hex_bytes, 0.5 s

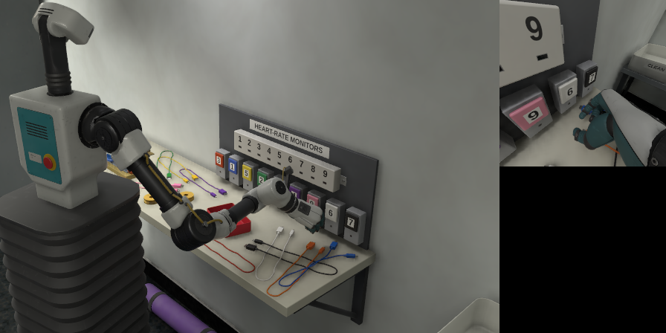R 217 897 1552, 20 85 50, 93 0 -36, 10, tips 16 28 124, 16 63 125, 6 44 74, -10 40 65, -21 39 59. Base. Camera 1829, 0 41 91, 100 -1 0

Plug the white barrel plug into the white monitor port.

7FF4AF9A485880177FDD77F379981F7F487A81F8017FF80F8008008147FE800810800800800
